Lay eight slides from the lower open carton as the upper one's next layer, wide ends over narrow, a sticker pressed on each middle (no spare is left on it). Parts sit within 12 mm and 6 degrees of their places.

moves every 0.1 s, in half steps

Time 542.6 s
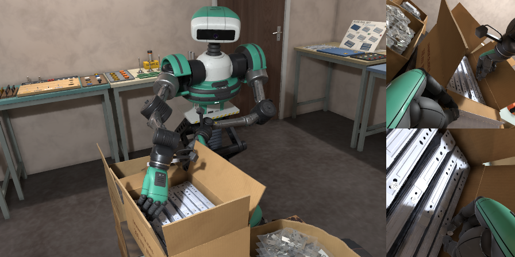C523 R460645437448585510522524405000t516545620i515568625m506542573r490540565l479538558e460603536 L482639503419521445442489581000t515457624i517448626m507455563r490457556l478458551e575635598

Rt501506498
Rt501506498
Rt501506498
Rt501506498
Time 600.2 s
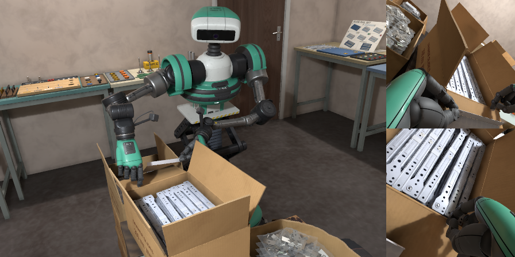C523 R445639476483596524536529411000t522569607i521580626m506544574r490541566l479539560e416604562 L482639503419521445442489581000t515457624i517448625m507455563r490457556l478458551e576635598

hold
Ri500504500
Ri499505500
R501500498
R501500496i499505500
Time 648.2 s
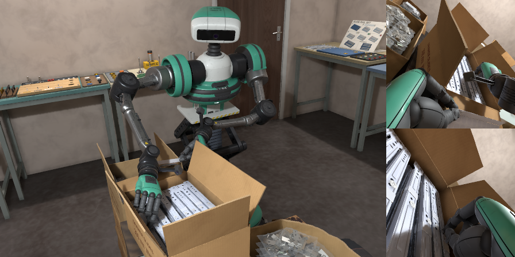C523 R461652433478580444536453419000t518556617i520564627m506544574r490541566l478539560e430583546 L482639503419521445442489581000t515457624i517448626m507455563r490457556l478458551e576635598

R500502500
hold
hold
hold
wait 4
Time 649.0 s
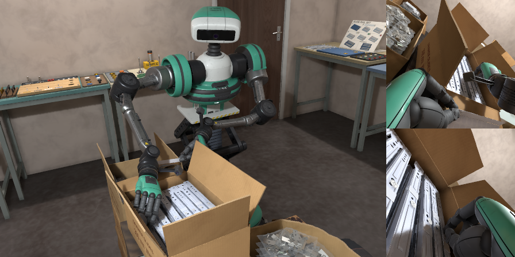C523 R461652433478580444536453419000t518556617i520564627m506544574r490541566l478539560e430583546 L482639503419521445442489581000t515457624i517448626m507455563r490457556l478458551e576635598

R500502500e505494498
R500504500e509492495
hold
hold
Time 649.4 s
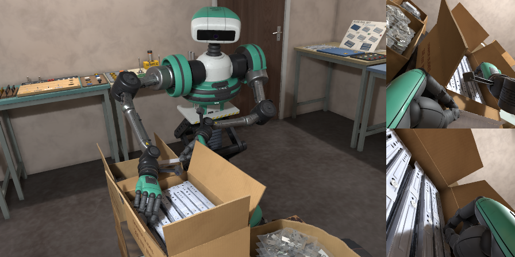C523 R461652433478580444536453419000t518556617i520564627m506544574r490541566l478539560e431582546 L482639504419520445442489581000t515457624i517448626m507455563r490457556l478458551e576636598

Ri500497499
hold
Ri500503500
Ri499503500
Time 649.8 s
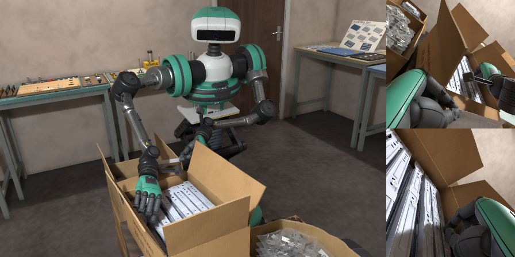C523 R461652433478580444536453419000t518556617i520566627m506544574r490541566l478539560e431582546 L482639503419520445442489581000t515457624i517448626m507455563r490457556l478458551e576635598

Ri499504500
Rt500498501i498504500
Ri499505501
Rt501499501i501505501
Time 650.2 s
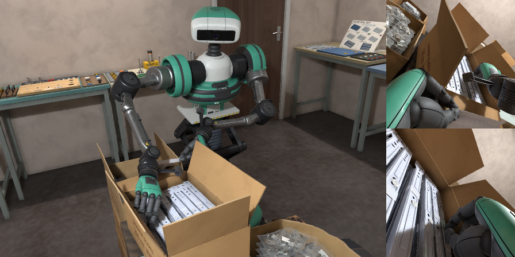C523 R461653433478580444536453419000t518555617i518571628m506544574r490541566l478539560e431582546 L482639503419520445442489581000t515457624i517448626m507455563r490457556l478458551e576636598

Ri501504500
Rt502499501
Ri501503500
Rt501498501i500503500
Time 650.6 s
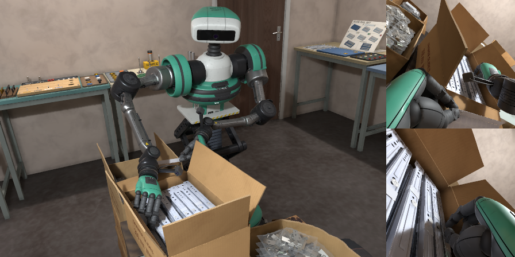C523 R461652433478580444536453419000t519556618i520575628m506544574r490541566l478539560e431582546 L482639503419520445442489581000t515457624i517448626m507455563r490457556l478458551e576635598

R500500500t501497502
Rt500496502
Rt500495502i500501500
Rt499493503
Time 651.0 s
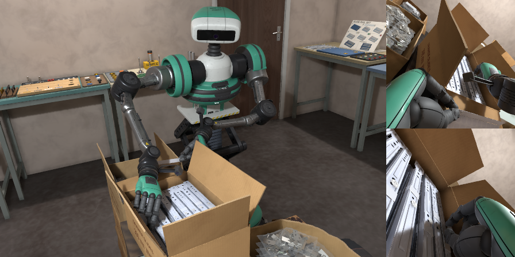C523 R461652433478580444536453419000t519555618i520577628m506544574r490541566l478539560e431582546 L482639503419520445442489581000t515457624i517448626m507455563r490457556l478458551e576635598

R500500500502500501500t499493503
R502496501506500502500
R503494499513500505500t499494502e523466492
R507492499524500510500t499495502
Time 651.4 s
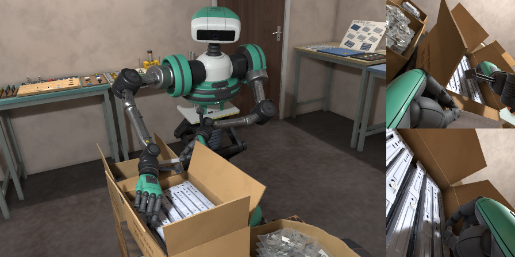C523 R461652433476583450537460416000t517552619i520577628m506544574r490541566l478539560e433579545 L482639503419521445442489581000t515457624i517448626m507455563r490457556l478458551e576635598

R508490501533500515500t500497501
R507492503536498517500t501500500
R504484500527500513500t503504499
R503482497t504504499
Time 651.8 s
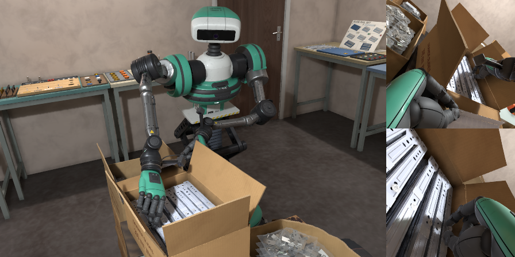C523 R461650434468589468540482410000t518553619i520577628m506544574r490541566l478539560e455564540 L483639503419520445442489581000t515457624i517448626m507455563r490457556l478458551e576635598

R501490498t501504499
Rt499501499
hold
Rt499499500
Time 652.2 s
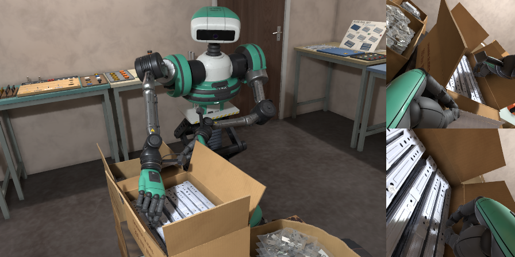C523 R461649434468589468540482410000t518555618i520577628m506544574r490541566l478539560e458562539 L482639503419521445442489581000t515457624i517448626m507455563r490457556l478458551e576635598

Ri501502499
hold
Ri501503499
Ri500505500
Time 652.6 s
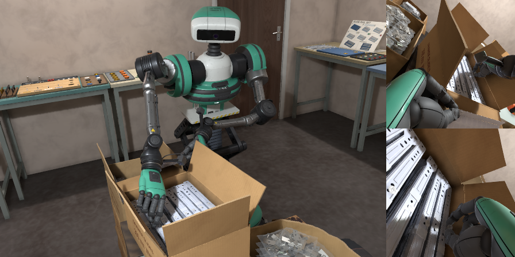C523 R461649434468589468540482410000t518555618i521580627m506544574r490541566l478539560e458562539 L482639503419521445442489581000t515457624i517448626m507455563r490457556l478458551e576635598

Ri500505500
Ri500505500
Ri500504500
Ri500504500
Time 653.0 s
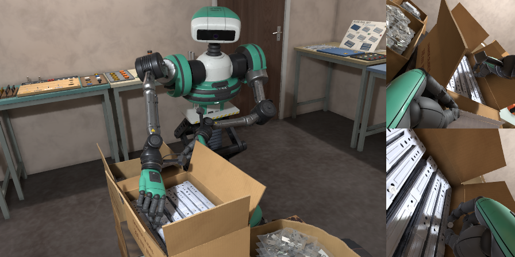C523 R461649434468589468540482410000t518554618i521586627m506544574r490541566l478539560e458562539 L482639503419521445442489581000t515457624i517448626m507455563r490457556l478458551e576635598

Ri500504499
hold
Ri500503499
Ri500505499
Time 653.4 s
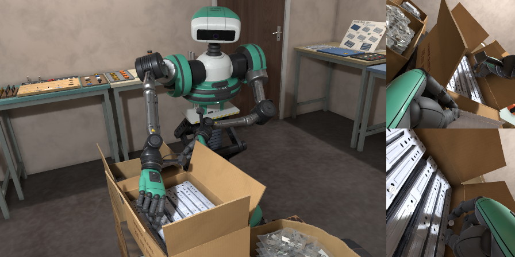C523 R461649434468589468540482410000t518554618i521590626m506544574r490541566l478539560e458562539 L482639503419521445442489581000t515457624i517448626m507455563r490457556l478458551e576635598

hold
hold
hold
hold
Rt503510494i501495501
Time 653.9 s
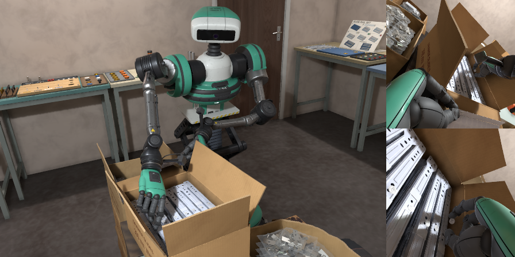C523 R461649434468589468540482410000t518554618i521593625m506544574r490541566l478539560e458562539 L482639503419521445442489581000t515457624i517448626m507455563r490457556l478458551e576635598

Rt502510494
Rt502509494i501495500
Rt501505496i500495500
Ri500495500
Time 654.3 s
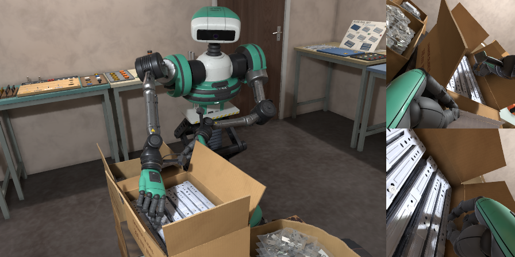C523 R461649434468589468540482410000t521564612i522587625m506544574r490541566l479539560e458562539 L482639503419521445442489581000t515457624i517448626m507455563r490457556l478458551e576635598

Ri500495500
Ri500495500
Ri499495500
Rt500499501i499495500
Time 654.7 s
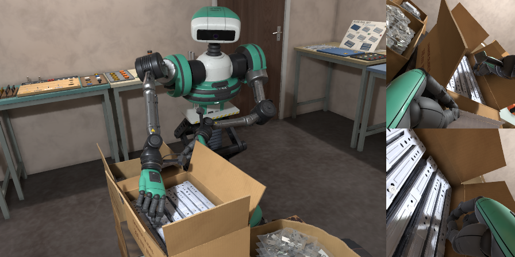C523 R461649434468589468540482410000t521566610i521581626m506544574r490541566l479539560e458562539 L482639503419521445442489581000t515457624i517448626m507455563r490457556l478458551e576635598

Rt500498501i500495500
Rt500497501i500496500
Rt500498501
Rt500501499
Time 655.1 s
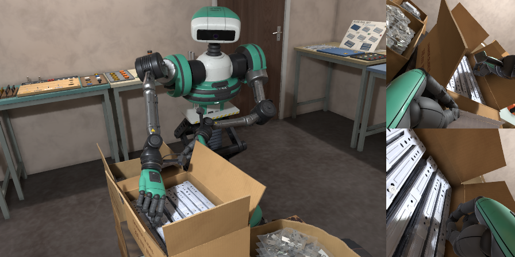C523 R461649434468589468540482410000t521564611i521576626m506544574r490541566l478539560e458562539 L482639503419521445442489581000t515457624i517448626m507455563r490457556l478458551e576635598

Ri501498501
hold
Ri502498500
Rt500501500i501498500
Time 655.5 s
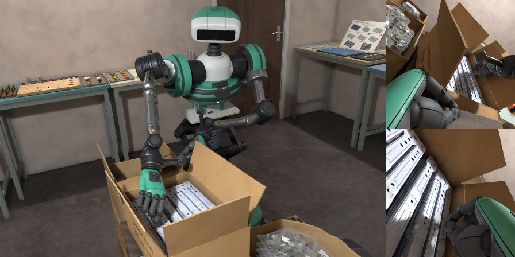C523 R461649434468589468540482410000t521565611i522574627m506544574r490541566l478539560e458562539 L482639503419521445442489581000t515457624i517448626m507455563r490457556l478458551e576635598

Ri500498500
Ri500498500
Rt499500500
Ri500498500
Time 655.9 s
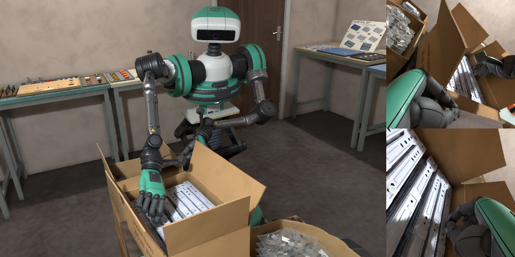C523 R461649434468589468540482410000t521565611i523572626m506544574r490541566l478539560e458562539 L482639503419521445442489581000t515457624i517448626m507455563r490457556l478458551e576635598

Rt499500500
Ri500498500
hold
Rt500501500i500498500
hold
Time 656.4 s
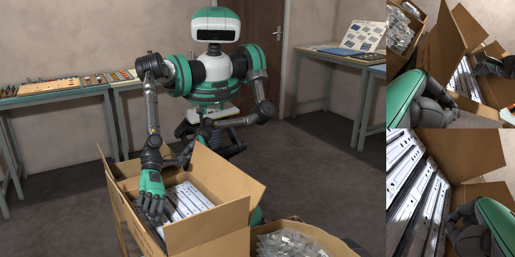C523 R461649434468589468540482410000t521564612i523571627m506544574r490541566l478539560e458562539 L482639503419521445442489581000t515457624i517448626m507455563r490457556l478458551e576635598

Ri499498500
hold
hold
Ri500498500
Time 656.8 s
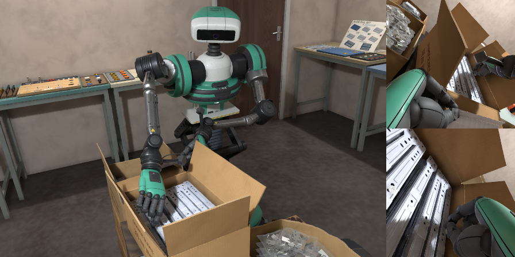C523 R461649434468589468540482410000t521564612i522571627m506544574r490541566l478539560e458562539 L482639503419521445442489581000t515457624i517448626m507455563r490457556l478458551e576635598

hold
hold
hold
hold
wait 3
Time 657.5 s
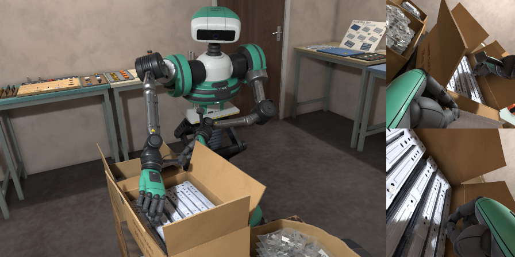C523 R461649434468589468540482410000t521564612i522571627m506544574r490541566l478539560e458562539 L482639503419521445442489581000t515457624i517448626m507455563r490457556l478458551e576635598

Re487504501
Re474506505
R497500501e468510504
Re465512506
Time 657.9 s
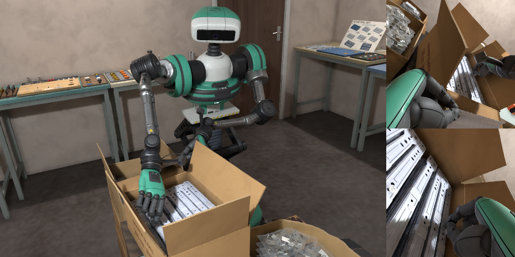C523 R461650434468589468540482410000t521564612i522571627m506544574r490541566l478539560e454564540 L482639503419521445442489581000t515457624i517448626m507455563r490457556l478458551e576635598

Re462518504
R497498501e457522506
Re456526508
R497500501502500501500e464528505
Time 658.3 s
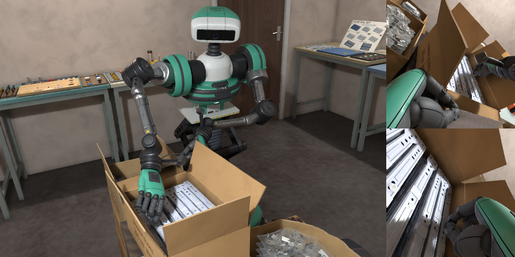C523 R461650434468589468540482410000t521564612i522571627m506544574r490541566l478539560e446568541 L482639503419521445442489581000t515457624i517448626m507455563r490457556l478458551e576635598

R499496502506500502500e489510500
R499496504509500504500e509494499
R501494503511500504500e514494497
R500496504511500504500
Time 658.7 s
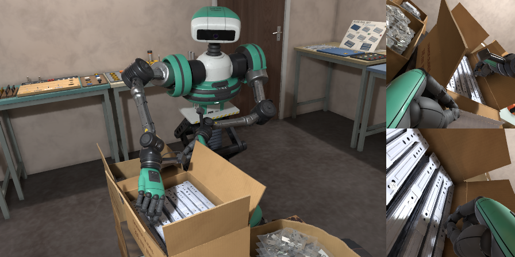C523 R460649434465590474540490409000t521564612i522571627m506544574r490541566l478539560e445569541 L483639503419520445442489581000t515457624i517448626m507455563r490457556l478458551e576635598

R499496504511500504500
R499494504511500504500
R499496504511500504500
R500494504511500504500
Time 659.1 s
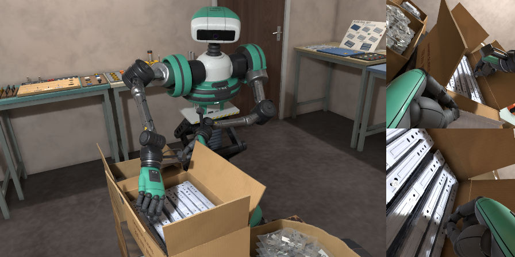C523 R460648435462591482541498409000t521564612i522571627m506544574r490541566l478539560e446570540 L482639503419521445442489581000t515457624i517448626m507455563r490457556l478458551e576635598

R500494504511500504500
R500496504511500504500
R499496502511500504500
R499496504512500507500
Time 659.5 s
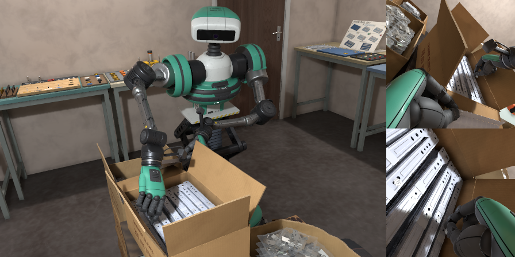C523 R460647436460591488540506409000t521564612i522571627m506544574r490541566l478539560e448571539 L482639503419521445442489581000t515457624i517448626m507455563r490457556l478458551e576635598

R499496504512500507500
R500494504509500504500
hold
R500498500502500501500
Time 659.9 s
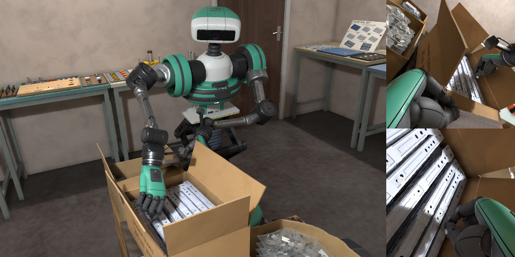C523 R460647437457590494540513409000t521564612i522571627m506544574r490541566l478539560e449572539 L482639503419521445442489581000t515457624i517448626m507455563r490457556l478458551e576635598

hold
R500500500
Rt499495503
Rt498491505
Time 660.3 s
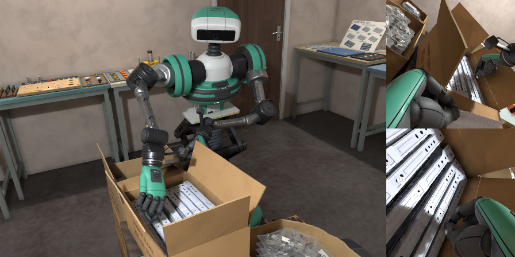C523 R460647437456590494540514409000t520562614i522570627m506544574r490541566l478539560e450573538 L482639503419521445442489581000t515457624i517448626m507455563r490457556l478458551e576635598

Ri500498500
Rt498493503i500498500
Rt499496502i500498500
Rt499497502i500498500
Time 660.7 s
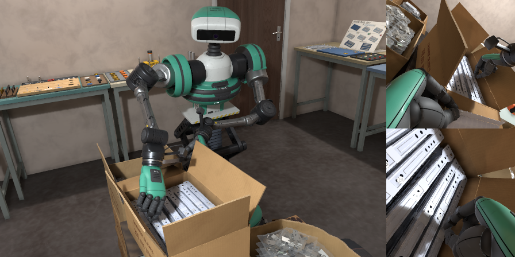C523 R460647437456590494540514409000t518554618i522568627m506544574r490541566l478539560e450573538 L482639503419521445442489581000t515457624i517448626m507455563r490457556l478458551e576635598

Ri500498500
Rt499498501i500498500
Rt499498501i499498500
Ri500498500
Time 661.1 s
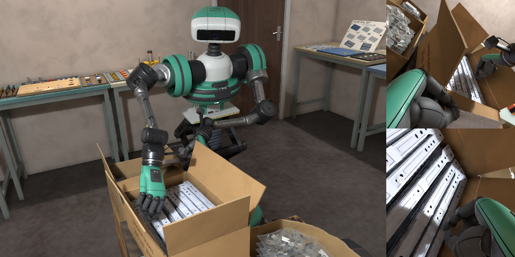C523 R460647437456590494540514409000t517551619i522565627m506544574r490541566l478539560e450573538 L482639503419521445442489581000t515457624i517448626m507455563r490457556l478458551e576635598

Ri500498500
Ri500497500
hold
Ri499497499
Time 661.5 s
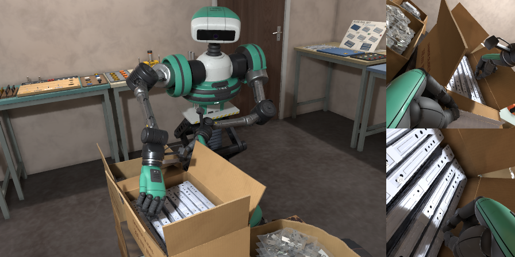C523 R460647437456590494540514409000t517551620i522562627m506544574r490541566l478539560e450573538 L482639503419521445442489581000t515457624i517448626m507455563r490457556l478458551e576635598

Ri499496499
Ri500496499
Rt499492503
Rt498490504
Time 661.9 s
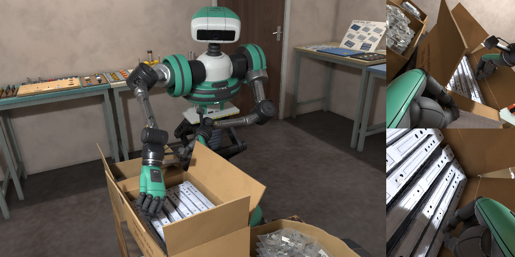C523 R460647437456590494540514409000t517549621i521560626m506544574r490541566l478539560e450573538 L482639503419521445442489581000t515457624i517448626m507455563r490457556l478458551e576635598

Rt498488504
Rt500496501
Rt501502499
Rt501505498
